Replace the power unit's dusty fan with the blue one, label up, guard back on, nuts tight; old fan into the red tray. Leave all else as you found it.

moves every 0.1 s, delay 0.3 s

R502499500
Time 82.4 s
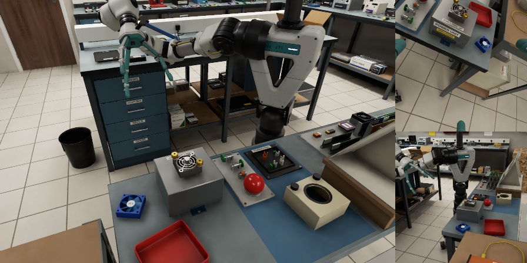C534 R455575435524567429405501470175t500404700i583548700m417548700e463584548

hold
R502499500500500499500
R503499499500500498500
R504499497501501496500e499504497
R506500495501501495500e498505495
R508501494502502493500e497505494
R509501493502502491500e496505493
R511501492503502489500e495506492
R512501491503502487500e495507490
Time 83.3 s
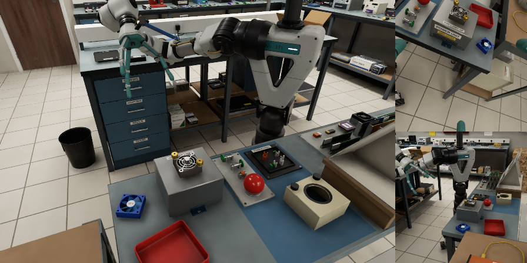C534 R456575434526566430405506470175t500404700i583548700m417548700e463585547

R514502490504503486500e494506488
R515502489506503485500e493506488
R517502488507503484500e491506485
R518501487508503483500e491506484
R519501487509503482500e491506484
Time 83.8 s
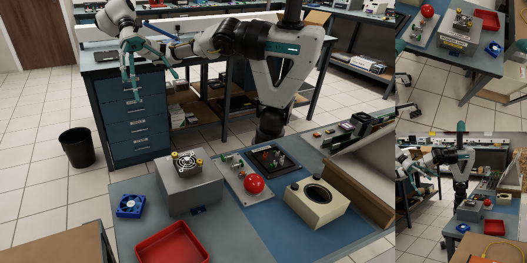C534 R461576430535565432406523474175t500404700i583548700m417548700e460587543

R520501487511503481500e490505482
R520501487512504480500e490505481
R520500487513504481500e489504480
R520499487514504482500e489504479
R519499486514504483500e489504478
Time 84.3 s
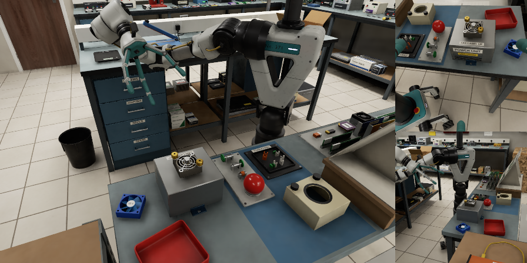C534 R469577425548563439415550484175t500404700i583548700m417548700e456588536

R517498484513505484500e490504476
R516497482512505486500e491506475
R514495479510504488500e491507473
R513494476508504490500e491507471
R512493474506503492500e491506470
